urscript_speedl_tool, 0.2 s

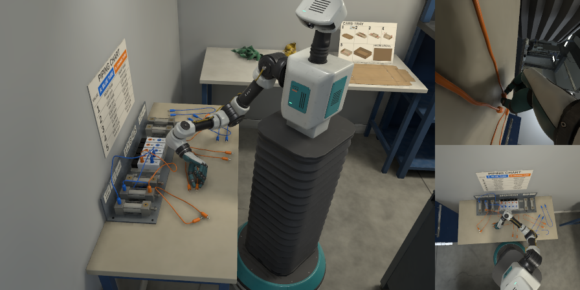R -67 991 998, -3 60 -80, 100 0 -4, 1, tips 15 35 124, 16 57 125, 7 43 68, -10 40 60, -21 40 54. Base. Camera 1864, 1 61 79, 100 -2 0

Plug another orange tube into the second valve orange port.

speedl(in_tool([-0.009, -0.002, -0.009, 0.00, 0.00, 0.00]), a=5)
rq_move(255)
set_thumb([0.000, 0.000, 0.000])
set_index([0.000, 0.000, 0.000])
set_middle([0.000, 0.000, -0.010])
set_ring([0.000, 0.004, -0.009])
set_little([-0.002, 0.004, -0.006])
set_base([0.000, 0.000, 0.00])
